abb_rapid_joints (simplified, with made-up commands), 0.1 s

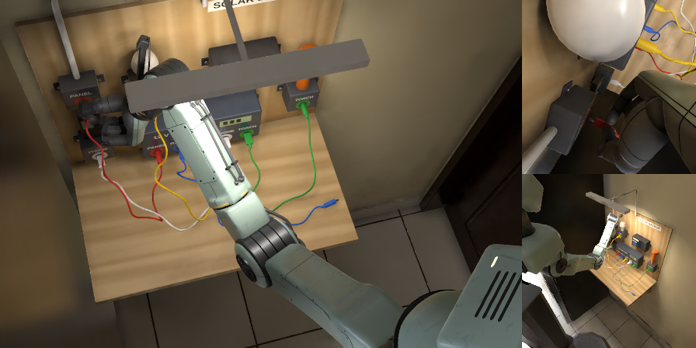R joints 3 43 82 24 -101 136, 822 84 1210, 62 71 -34, -17 -31 -94, 0, tips 23 41 129, 25 65 132, 8 54 75, -13 52 67. Torso joints 789. Base. Camera 134 317 2405, 29 -32 -90, -64 -76 7
MoveAbsJ [2.6,43.3,82.5,23.6,-100.5,135.5], v10, fine, tool0;
g_MoveTo 0.0;
Set_thumb [22.9,41.4,128.8];
Set_index [25.0,65.4,131.6];
Set_middle [8.3,54.5,75.2];
Set_ring [-13.4,51.7,67.4];
Set_torso [789.2];
Set_base [0.0,0.0,0.0];

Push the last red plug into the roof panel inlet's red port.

MoveAbsJ [2.8,43.8,81.3,23.5,-100.0,135.2], v50, fine, tool0;
Set_thumb [24.6,46.5,126.8];
Set_index [26.1,59.5,128.6];
Set_middle [8.3,54.5,75.1];
Set_ring [-13.4,51.7,67.7];
Set_base [0.1,0.0,0.0];
